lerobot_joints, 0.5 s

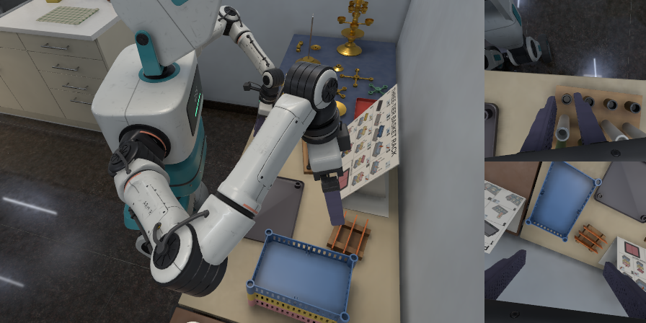R joints 116 57 -80 103 -79 107 -132, 456 -290 452, 26 1 -97, 0 100 1, 128. L joints 86 65 -112 119 87 -78 50, 301 300 90, -24 2 -97, 7 100 1, 30. Torso joints 388. Base. Camera 316 -692 969, -6 68 -73, 100 3 -5
{"right_j1.pos": 116.3, "right_j2.pos": 57.1, "right_j3.pos": -79.9, "right_j4.pos": 102.8, "right_j5.pos": -79.0, "right_j6.pos": 107.1, "right_j7.pos": -132.0, "right_grip.pos": 100, "left_j1.pos": 86.4, "left_j2.pos": 65.4, "left_j3.pos": -112.4, "left_j4.pos": 119.0, "left_j5.pos": 86.8, "left_j6.pos": -77.8, "left_j7.pos": 49.6, "left_grip.pos": 23, "t1.pos": 387.7, "forward.pos": 0.0, "left.pos": 0.0, "turn_left.pos": 0.0}

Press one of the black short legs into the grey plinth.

{"right_j1.pos": 116.3, "right_j2.pos": 57.1, "right_j3.pos": -79.9, "right_j4.pos": 102.8, "right_j5.pos": -79.0, "right_j6.pos": 107.1, "right_j7.pos": -132.0, "right_grip.pos": 100, "left_j1.pos": 79.0, "left_j2.pos": 61.9, "left_j3.pos": -114.1, "left_j4.pos": 113.1, "left_j5.pos": 82.2, "left_j6.pos": -70.6, "left_j7.pos": 48.6, "left_grip.pos": 23, "t1.pos": 387.8, "forward.pos": -0.1, "left.pos": 0.0, "turn_left.pos": 0.0}
